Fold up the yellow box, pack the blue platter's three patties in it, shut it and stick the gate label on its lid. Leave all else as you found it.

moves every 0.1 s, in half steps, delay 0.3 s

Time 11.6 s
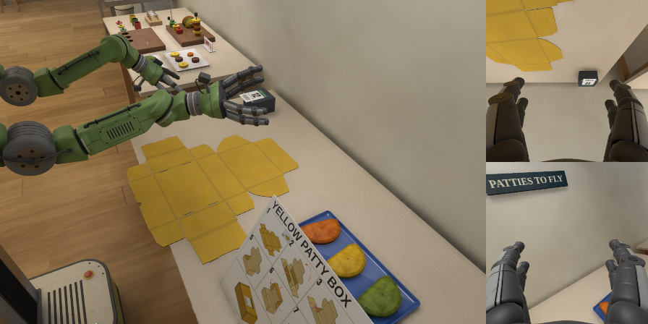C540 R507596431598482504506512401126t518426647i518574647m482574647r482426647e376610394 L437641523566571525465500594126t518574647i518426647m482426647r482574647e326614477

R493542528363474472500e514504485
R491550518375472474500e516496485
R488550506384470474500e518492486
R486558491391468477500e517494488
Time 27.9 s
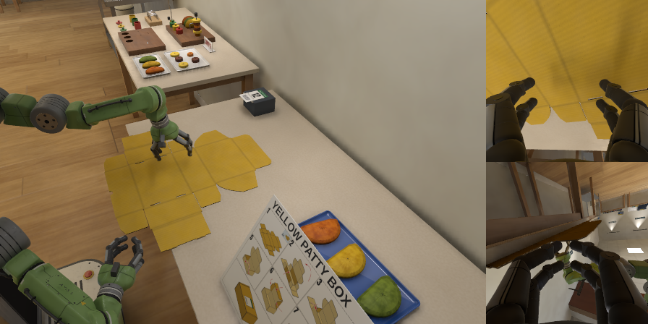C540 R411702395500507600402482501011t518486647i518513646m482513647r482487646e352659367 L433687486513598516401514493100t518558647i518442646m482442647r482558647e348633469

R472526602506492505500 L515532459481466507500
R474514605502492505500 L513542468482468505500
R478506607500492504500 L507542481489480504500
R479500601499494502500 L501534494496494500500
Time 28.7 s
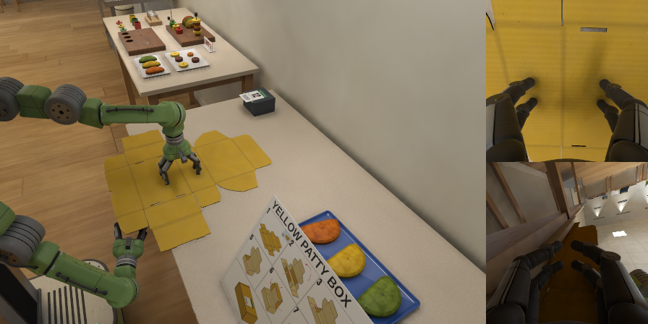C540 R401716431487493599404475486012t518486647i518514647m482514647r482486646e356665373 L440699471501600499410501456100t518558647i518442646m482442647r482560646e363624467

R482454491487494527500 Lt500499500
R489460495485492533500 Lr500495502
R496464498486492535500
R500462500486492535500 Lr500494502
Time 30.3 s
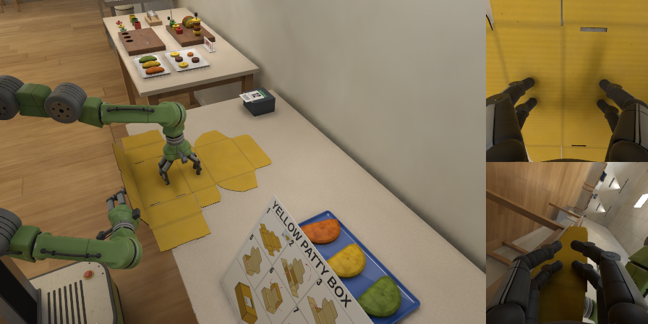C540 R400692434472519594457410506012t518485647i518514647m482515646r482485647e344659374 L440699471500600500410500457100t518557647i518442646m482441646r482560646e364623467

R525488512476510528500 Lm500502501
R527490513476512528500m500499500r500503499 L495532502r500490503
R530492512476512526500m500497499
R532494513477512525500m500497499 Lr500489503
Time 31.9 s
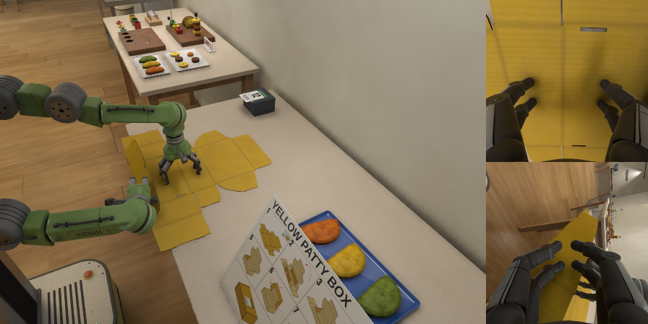C540 R411687439473544586503412547012t518485647i518514647m482515647r482489645e353653376 L440699471500600500410500457101t518558647i518442646m482441646r482560646e364623467

R482508491518490480500t500498500i500503500m500502500r500493502
R487508476508492502500t500497500i500504500m500503500r500491501
R490510460496494522500t500497500i500504500r500491501 Lm500504501r500484503
R494512453489500532500r500493500
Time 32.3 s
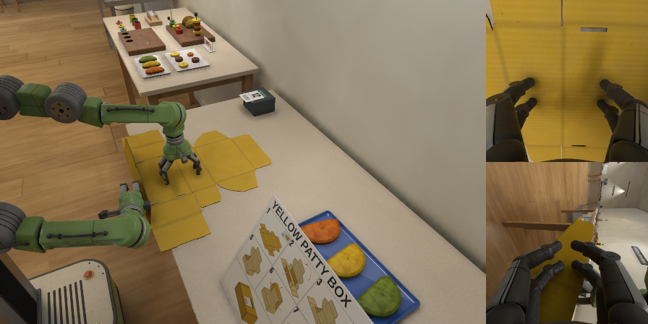C540 R407688436472534590488406531012t518485647i518514647m482515647r482487647e349655375 L440699471501600500410500457101t518558647i518442647m482441646r482560646e364623467

R495514455487504536500m500501499r500500499
R495516460487508536500r500503499 Lm500504501r500483503
R496516463488510534500
R496518463488512534500m500501500 Lr500482503
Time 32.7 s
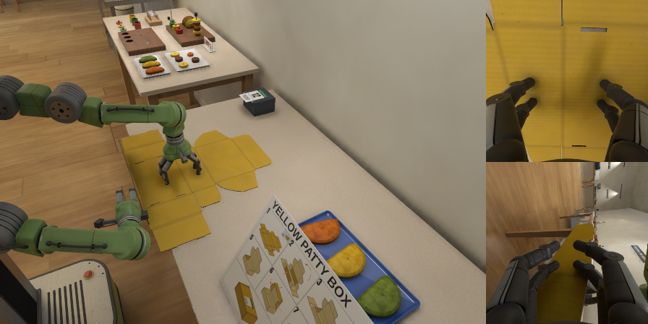C540 R404689428466531589502406534019t518482647i518518647m482518647r482478648e350654374 L440699471501600499410500457100t518558647i518442647m482442647r482560646e364623467

R497520465488512534500 L493528501
R498520468488514534500 L493504501i500500499
R498518468489516532500 L490482502m500505501r500482503
R497516470488518530500 L464474511
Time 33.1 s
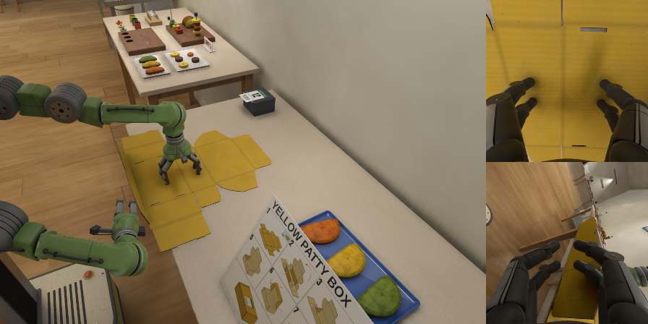C540 R403692419466530589528413540020t518482647i518518647m482518646r482481647e352651373 L440699471501600499410500457101t518558647i518442647m482441647r482560646e364623467

R492516470488518530500e496500498 L430476518499500497500m500499499r500503499e422544505
R490516469488518530500 L406486520m500497499r500513498
R491516472489516528500 L405492519r500514497
R495510482492510516500m500499500 L411510515499500502500i500500501r500510498
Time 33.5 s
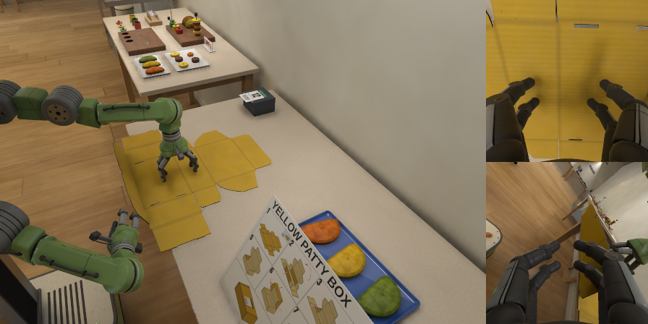C540 R404696412470529591553426542020t518482647i518518647m482518646r482482647e352650372 L435696472501600499410501457100t518558647i518442646m482446648r482543649e359625468

L422528511500500504500
L451538505499500506500m500499500
R505500503500500500500t500498500i500502500m500502500r500498500 L481536502
R530500512499502502500e529492494 L496524500498500504500e504508502
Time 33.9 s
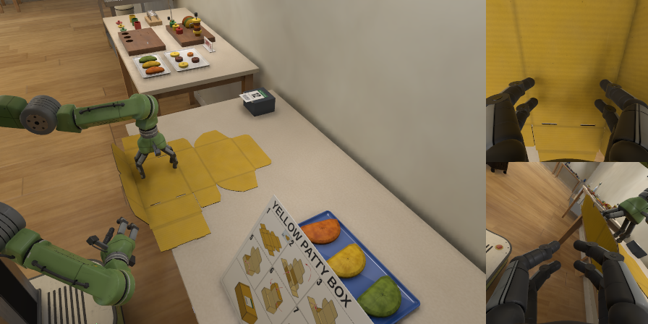C540 R402699408474530592568438540020t518482647i518518647m482518646r482482647e351650371 L416696476502600498410501456101t518558647i518442646m482443647r482557647e341634468

R556498522499504506500t500498500i500502500e550496493 Le504508502
R566494529498504510500t500496500i500504500m500504501r500497500
R558492532497504512500t500498500i500502500m500502501r500498500 Lm500498501r500500501
R546490538495504515500t500493500i500507500m500509500r500494500
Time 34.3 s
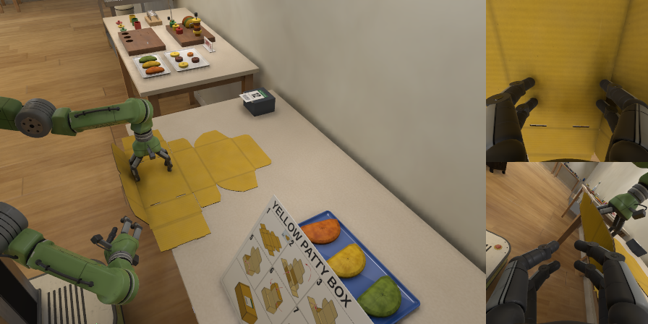C540 R406699409474530592569439540023t518481647i518519647m482519646r482480647e353649370 L413699476501600499410500456101t518558647i518442647m482443646r482558646e336637468

R533492542492504521500t500498500i500503500m500505500r500498500 Li500499500
R520494543488506525500t500494500i500509500m500510500r500493500 Lm500497501
R509496542486506529500t500499500i500505500m500502500r500498500 Lr500499501
R498494541486504529500t500494500i500511500m500506500r500493500 Lm500496500
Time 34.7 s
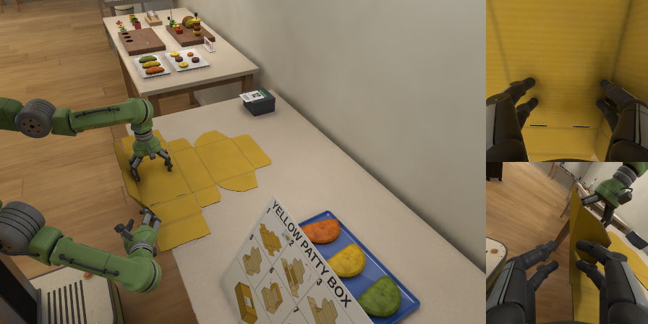C540 R417698415473530592574446539028t518477647i518522647m482522647r482478647e364649370 L413699476501600499410500456100t518558647i518443647m482444646r482559646e336637468

R491492538486502529500t500498500i500507500m500500499r500498500
R484492534487500527500t500493500i500513500m500506500r500493500
R478492532490500522500t500498500i500509501m500501500r500498500 Li500499499m500495500r500499501
R476494528493500514500t500493499i500513500m500507500r500493499
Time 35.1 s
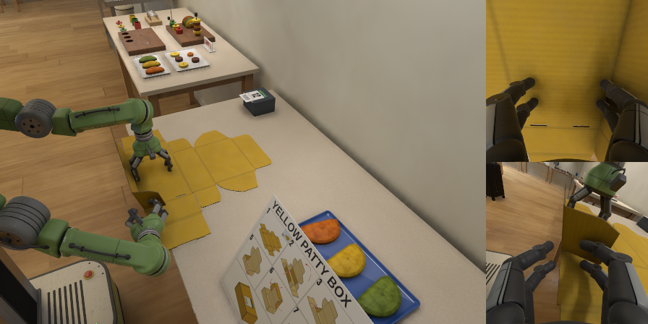C540 R419696424469532589585468541041t518471647i518528646m482530647r482471647e367647372 L413699476501600500410500456100t518558647i518442647m482444647r482559646e336637468

R477494525497500507500t500498500i500507500m500502500r500497500
R482494529t500493500i500511500m500507500r500492500
R486494535t500497500i500506500m500503500r500497500 Li500500501m500494501
R490494535501500498500i500503500m500503500
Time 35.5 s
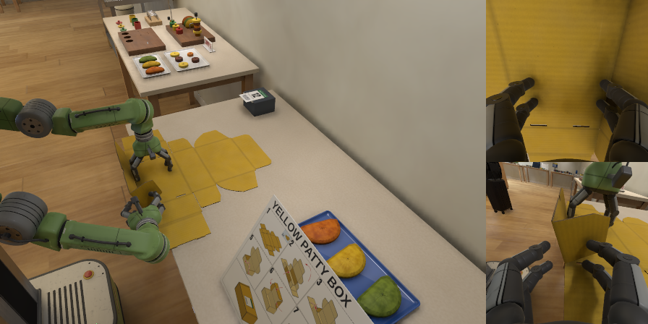C540 R414695430464533587589484543058t518466647i518540646m482534647r482466647e365645375 L413699476500600499410500456101t518558647i518442646m482443646r482558646e336637468

R492498531502500496500t500504500m500497500r500503500 Lm500493501
R494502526502498496500t500505500i500491500m500499500r500505500 Li500501500m500493500r500498501
R493504523502496496500t500505500i500488501m500499500r500505500
R493502519500494496500t500505500i500487501m500501500r500505500
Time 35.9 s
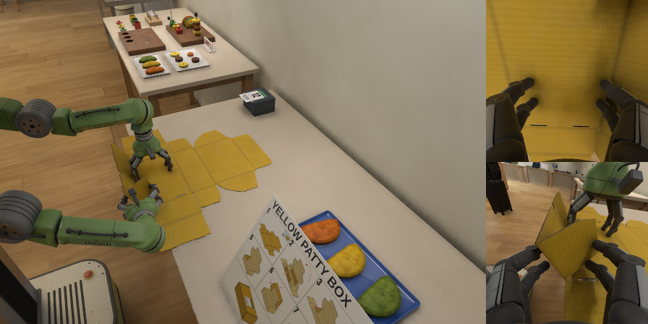C540 R411693437464534587589483543068t518462647i518546646m482538647r482462647e362646376 L413699476501600500410500456101t518558647i518441647m482443647r482558647e336637468

R492502516t500507500i500488500r500507500 Lm500493499r500499501
R491502514500498500500t500511500i500502500r500511500 Lm500492499
R493504510t500506498i500492498m500489498r500509498
R495502506t500504498i500491498m500488498r500507498
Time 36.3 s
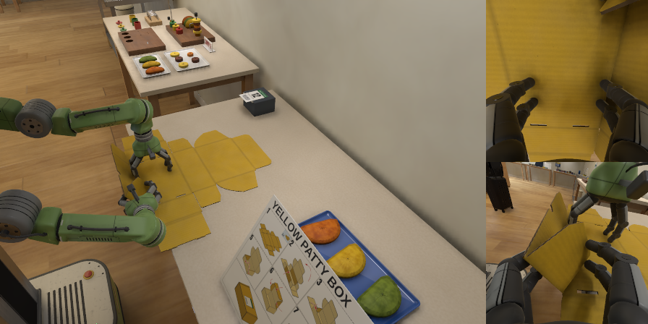C540 R410694441463534587587481545053t518467647i518537647m482537647r482467647e361646377 L413699476501600500410500456100t518558647i518442647m482443647r482558647e336637468

R496502505t500506498i500482497m500483498r500510497
R495502502t500509498m500487498r500509497 Lm500491499
R497502501501500498500t500510498i500489498m500489498r500510498
Rt500511498i500491498m500490498r500509498
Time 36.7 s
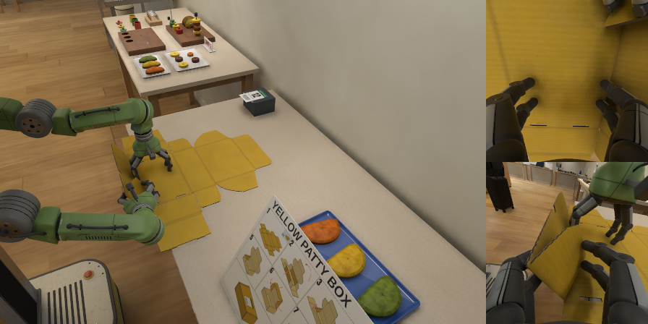C540 R408694442462534586587480546037t518475645i518528645m482529645r482478645e360647378 L413699476500600500410500456100t518558647i518442647m482443647r482558647e336637468

Rt500510498i500491498m500490498r500509498
Rt500510497i500490497m500490498r500509497 Lm500491499
Rt500509498i500490497m500491498r500511497
R502500501t500509497i500489496m500491497r500513495 Lm500491499
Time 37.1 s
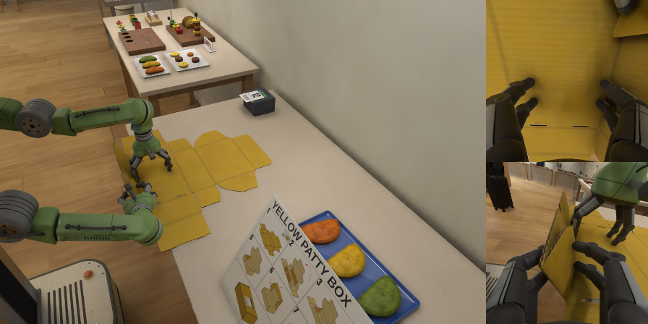C540 R407694442463534586587479546014t518484644i518515643m482517644r482489643e359647378 L413699476500600499410500456100t518558647i518442647m482443647r482558647e337637468

Rt500510497i500488496m500490497r500514495
Rt500510496i500486494m500489496r500515493 Lm500491499
Ri500485493m500487495r500516492
Rt500511495i500484492m500486494r500517491
Rt500512494i500483491m500485494r500518490 Lm500499500r500499500
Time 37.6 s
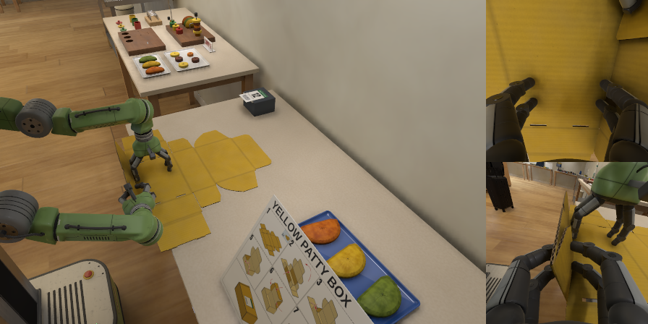C540 R407694442463534586587480545006t518489644i518511643m482513643r482492643e359647377 L413699476500600499410500456100t518558647i518442647m482442647r482558647e337637468

Rt500513494i500482491r500520489 Li500499501m500506501
Ri500481490m500484493r500521488 Lm500507501
Rt500511496i500485493m500487495r500517492 Lm500509501
R505500503t500503499i500495498m500495499r500506498 Li500498501m500509501
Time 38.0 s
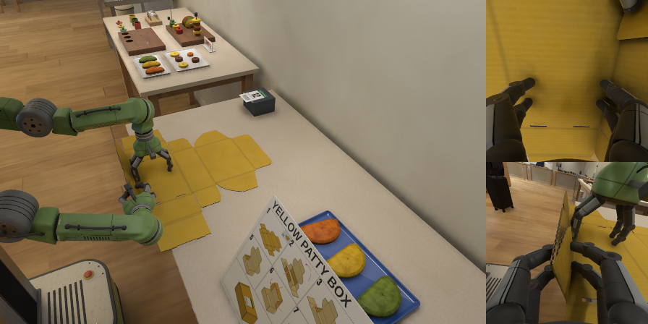C540 R407694442463534586587480545006t518489644i518511643m482512644r482492643e359647377 L413699476500600498410499456100t518558647i518443646m482434646r482559647e337637468

R512500503499500502500t500499500i500501500m500501500r500499500 Lm500508501r500498501
R517500501498502504500t500499500i500501500 Lm500508501
R520498496497504505500t500501499i500499499m500500499r500502499
R521498488497504505500t500501499i500499499m500501500 Li500497501m500507501
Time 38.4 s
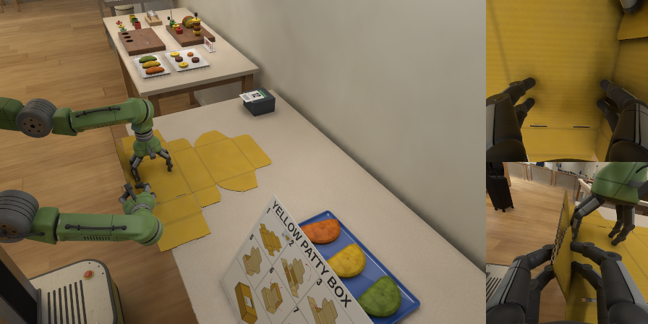C540 R407694442463534586587480545006t518489645i518511643m482512644r482491643e359647377 L413699476501600498410500456100t518559647i518443646m482438646r482559646e337637468

R522496482498504504500t500499499i500501500m500503500r500503498 Lm500507501r500497502
R523496475498502504500t500491500i500511502m500511502r500495499
R522498468498502504500t500494500i500508502m500506502r500498499
R521500461498500504500t500489501i500514502m500510502r500492500 Lm500505501
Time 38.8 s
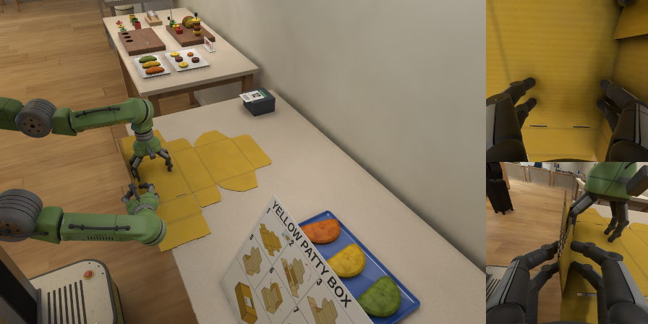C540 R410694442463534587588483544010t518487645i518513643m482512643r482486645e362646377 L413699476501600498410500456100t518559647i518443647m482441646r482559646e336637468

R520502458498500504500t500485500i500519501m500513501r500486500
R521500455t500479500i500518501m500516501r500481501 Li500497500
R525498452498500504500t500493501i500503501m500505501r500494501 Lm500504502
R538488458494508513500t500498501i500501501m500505501r500496501
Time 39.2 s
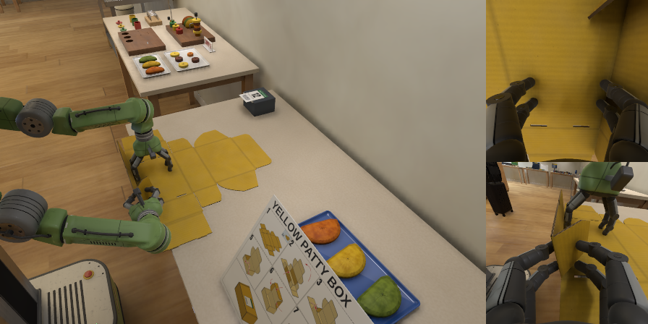C540 R415693435463533587589486543029t518477646i518522645m482520645r482480645e366645376 L413699476501600498410500456100t518559647i518442647m482443646r482559647e337637468

R551478462491516524500t500501500i500502500m500506500r500496500 Lm500503502r500497501
R557476469490520531500t500499500i500504500r500495500 Li500497499m500503501
R556476476490520531500e535490486 Li500499499e499504502
R552478483488520530500e529494490 Li500502499m500502501
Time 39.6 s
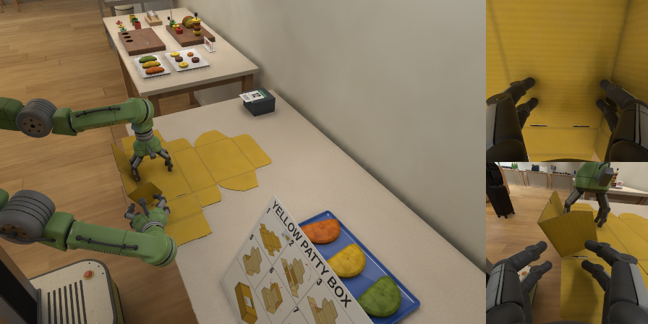C540 R421692425464533587591491541055t518463647i518534647m482532647r482467646e372642373 L413699476501600499410500456101t518558647i518442647m482443647r482559647e337637468

R553480487489522528500e527496491 Le499504502
R552482494491522529500 Li500502500m500501501r500496500
R550486497490522531500
R549488503490522531500
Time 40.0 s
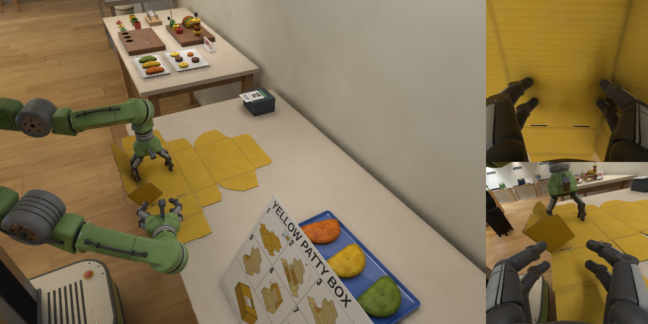C540 R433687419470532590595515527060t518462647i518538647m482538646r482462646e380639370 L413699476500600499410500456103t518558647i518440646m482444647r482559647e337636468

R548490507491522529500 L491522500r500496501
R548490512489520528500 L493514501496502503500m500501502
R546492515488520530500 L492506503497502501500
R544494519490522531500 L492506503498500499500
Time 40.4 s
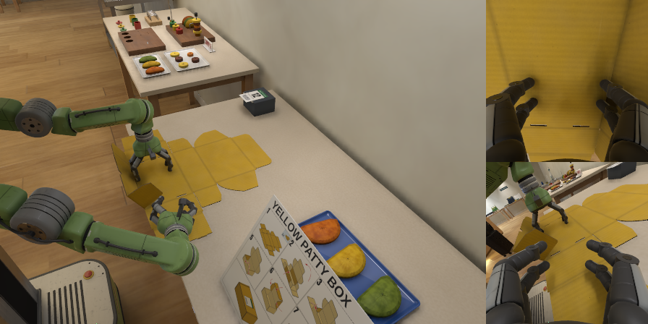C540 R444684418477532592592538510060t518462647i518538647m482538646r482462646e387636369 L413699476500600500410500456101t518558647i518442646m482443646r482558646e336636468

R541494522491522529500 L493506501499500497500
R540496523489522528500 L493504501500500496500m500501500r500498501
R539498525489522528500 L493504501502502492500
R539500525489522528500 L493504501505502489500
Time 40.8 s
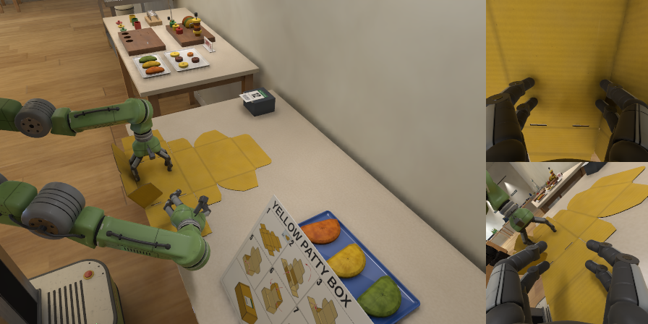C540 R455683421483535592581558494060t518462647i518538647m482538646r482462646e394632369 L413699476501600500410501456101t518558647i518442646m482442648r482557647e335637468

R537502524490522531500 L491502500507502486500m500500499r500499501
R535506523490522531500 L492502498508500484500
R535508525489522528500 L492502498508500484500
R532514526489522528500 L494502499506500483500r500500501
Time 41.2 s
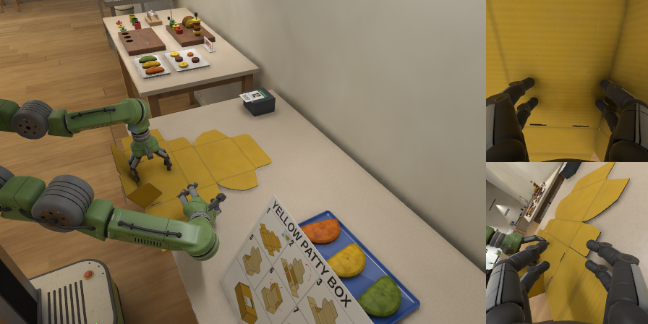C540 R463682425488538592567571479060t518462647i518538647m482538646r482462646e399629372 L412698476505600501410504456101t518558647i518442646m482443648r482557647e332638467

R531518524489522528500 L493502501505502485500m500499500r500501500
R526524524488522530500 L494504499505502489500
R520526527489520528500 L496504500504500491500r500501500
R500518542494514517500 Lr500502500
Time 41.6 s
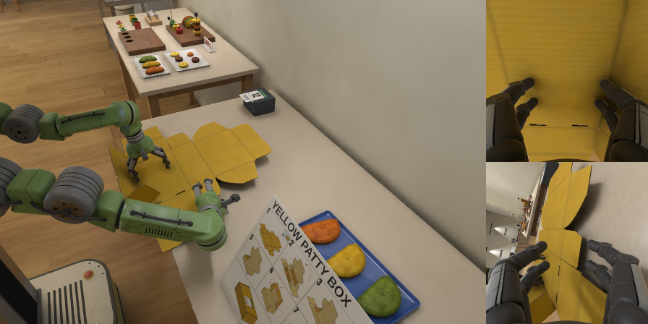C540 R471684430493543590545582465060t518462647i518538647m482538646r482462646e405625374 L412698476515599506411516457101t518558647i518442646m482443647r482556647e325641466

R476506555
R455500558498498499500
R446498552496492498500 L496506500500500500500
R462498533 L499510502496500509500r500502500
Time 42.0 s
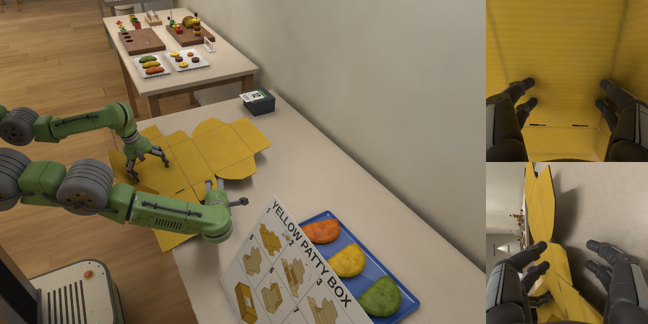C540 R476690436496548588522586454060t518462647i518538647m482538646r482462646e409624378 L411697475521597509412523457101t518558647i518442646m482442647r482557647e321643465

L503514504490500517500
R497500501 L506518505487500523500
L505522504489500523500r500504500
L501526503491500520500
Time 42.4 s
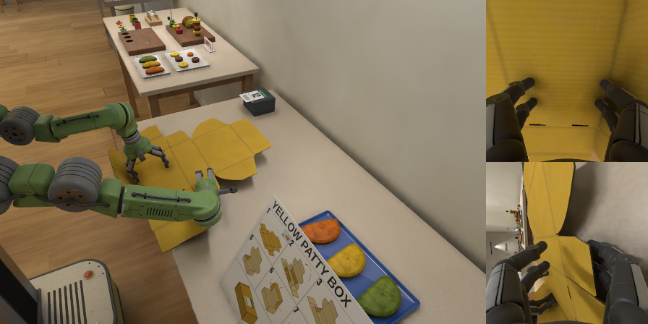C540 R467690447494550586522585452060t518462647i518538647m482538646r482462646e401627383 L411697475518598508412520457101t518558647i518442646m482442647r482556647e323642465

R498494504i500498499 L497526501491500514500
R490476515496498498500m500499500
R484460530493496497500i500497499 Lm500497500
R479458545491496496500 Lr500500501
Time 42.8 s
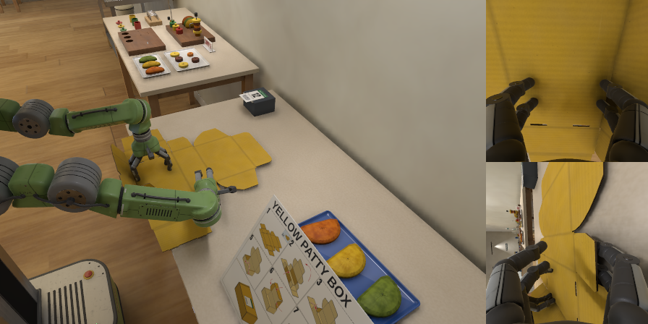C540 R467691447494550587522585453062t518462647i518540647m482539646r482462646e401627383 L413699476502600500410502456101t518558647i518442646m482444647r482559646e335636468

R475468552490496498500i500499500m500497500 Lm500497501r500500501
R473482556490494498500m500496500 L492522498496502503500r500499501
R473496558492494498500m500495500 Lm500496501
R473512556
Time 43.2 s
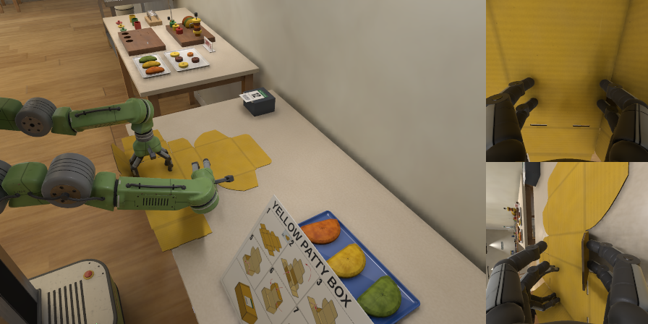C540 R465685451494553585524583450060t518462647i518538646m482541647r482462646e397625386 L413699476500600499410500456101t518558647i518441646m482443646r482560646e336636468

R475526552498500499500m500495500
R477542544m500496500
R484546534 Lm500496501r500499501
R491534520m500499500
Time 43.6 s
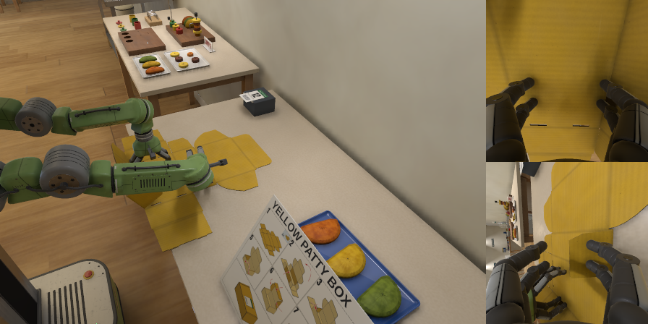C540 R459682463492558581528579446060t518462647i518538646m482539647r482462646e394624392 L413699476500600499410500456101t518558647i518442646m482443646r482559647e336636468

Rm500501500
R497506501500500500500m500505501
Rm500507501 Lm500496500r500499500
Rm500508501
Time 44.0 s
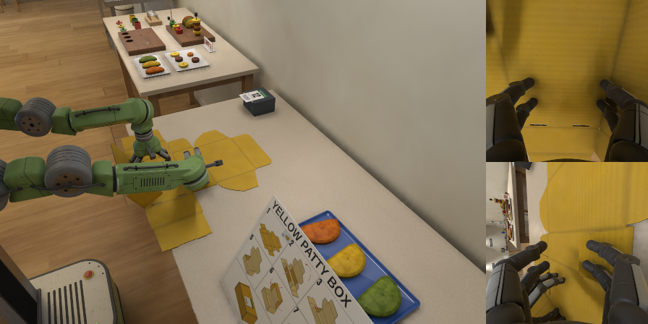C540 R455690471492559581528579445060t518462647i518538646m482532646r482462646e393627395 L413699476500600500410500456101t518558647i518442646m482443647r482559647e336636468

Rm500510501
Rm500511501 Lm500495500
Rm500512501
Rm500513501
Rm500514501
Rm500515501
Rm500516501 Lr500499501
R502502496m500517501
R511478481m500518501e499508488
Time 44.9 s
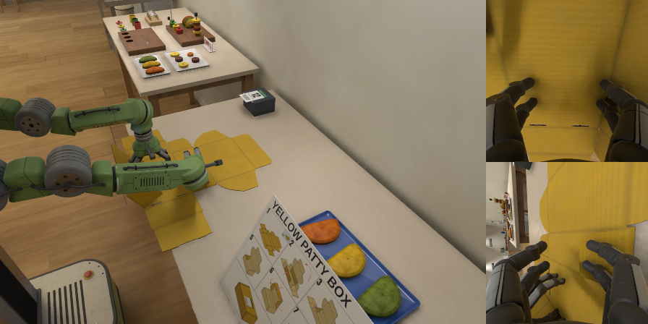C540 R455690472492559581528579445060t518462647i518538646m482533646r482462646e393627395 L413699476501600500410500456101t518558647i518442646m482442647r482558646e336636468

R523456460 Lr500498501
R534454438504500502500m500510500
R535466430507502503500m500503500 L496518500
R527480444m500493500 L497494501
R516482466501498498500t500495500i500505500m500493500r500495500 L497468505495502502500t500497500i500503500m500500501r500495501
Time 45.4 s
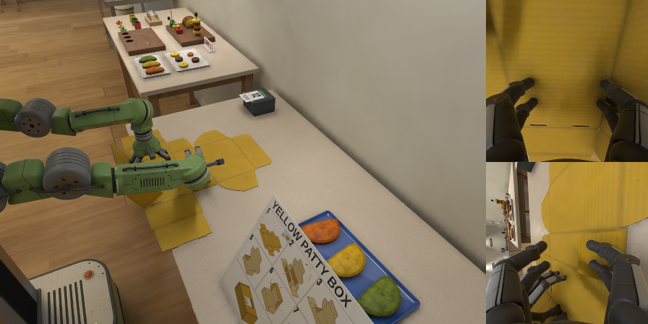C540 R457687469492559580528579445060t518462647i518538646m482545647r482462646e393628393 L413699476501600500410500456101t518558647i518442646m482443647r482559646e336637468

R501476479495486491500t500489500i500511500m500499499r500489500 L493458523486506491500t500491500i500509500m500510500r500492500
R488468483492476485500t500485500i500516500m500509500r500484500 L480464542481510480500t500488500i500513500r500489500
R482464487488470483500t500484500i500516500m500513500r500484500 L472474549478512472500i500513500m500510499r500489499
R483464490486468482500 L473478552478512472500t500494500i500513500m500511500r500489500
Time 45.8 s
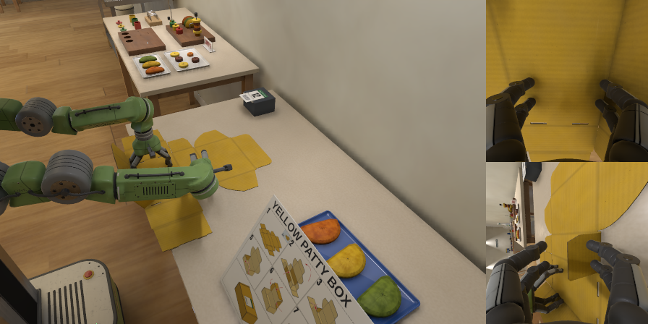C540 R463681457492556582526581448060t518462647i518538646m482547647r482462646e396625388 L413698476499600499410499456101t518558647i518442646m482439647r482557647e336635468

R483470490486468482500t500495500i500506500r500494500 L475482552477512474500t500497500i500512500m500512500r500488500
R485474490486468482500 L477484553479512474500t500496500i500512500m500512500r500488500
R482474491486468482500 L473486552480512473500t500494500i500512500m500512500r500488500
R480472495487468481500 L471486552480512473500t500492500i500512500m500512500r500488500
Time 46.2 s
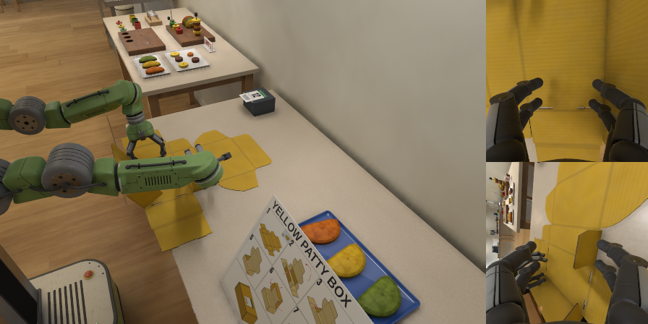C540 R461674453483564575546572449096t518443647i518556646m482556647r482444647e398620388 L409690485516597483408509463074t518546647i518457646m482452646r482544647e326637473

R475478497487468481500 L465488554478512472500t500488500i500512500m500512500r500488500
R474478499488468483500 L462492557478512472500t500488500i500511500m500512500r500488500
R473480501488468483500 L459496558480512473500t500488500i500505500m500512500r500495500
R472482502486468482500 L458498560480512473500t500488500i500505500m500505500r500495500
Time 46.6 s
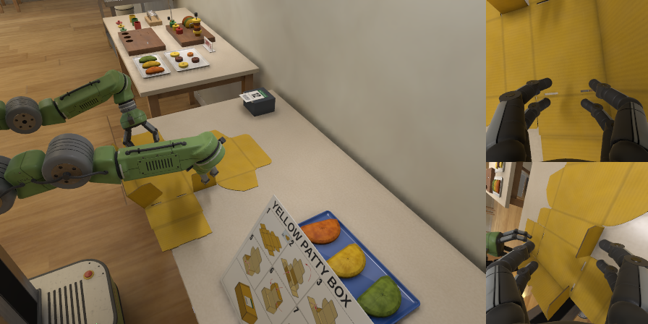C540 R458669451477572565564562455099t518442647i518558647m482558647r482442647e398615390 L405687495531590468407521468057t518541647i518469646m482465647r482532647e318639477

R469484505486468482500 L453502557479512474500t500490500m500505500
R467486509488468483500 L446506554479512474500t500493498i500513496m500511496r500486496
R464488511488470483500 L437508545480512473500t500498500i500501500m500503500r500499500
R461492512486470482500 L428512535480512473500t500494498i500507497m500508497r500492497
